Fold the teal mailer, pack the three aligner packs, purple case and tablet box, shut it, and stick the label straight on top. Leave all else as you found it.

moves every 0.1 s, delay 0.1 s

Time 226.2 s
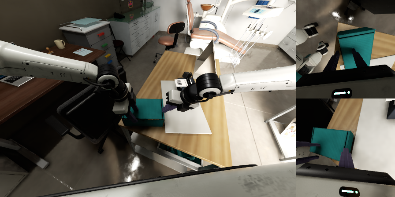C550 R521612323463589525593538504000e615528288 L485613314521598507502492600053e408515284 E493550

hold
hold
R504504499 L501485497496500500500e501492498
R504492499498501497500 L499468497494499501500
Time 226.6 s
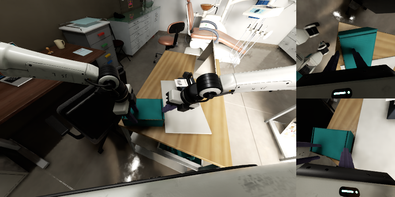C550 R521612323463589525593538504000e615528288 L485614313521598506502493600054e408516284 E493550

R502479502498508500500 L487465505496499501500
R501471506497516502500 L474475512497500502500
R504476517499528503500e497487501 L465487519499500503500
R508484529502538504500e490489507 L461496523500500503500
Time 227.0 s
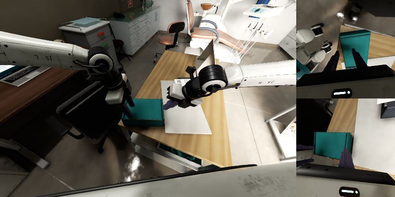C550 R522605323466590526592538491000e616525286 L479601315519598500501500600053e404511280 E493550

R509491535505542505500 L460499523500500504500
R509494537507542507500 L462500521
R510496537509542510500 L477500514500500502500
R510496537511541512500 L492501505
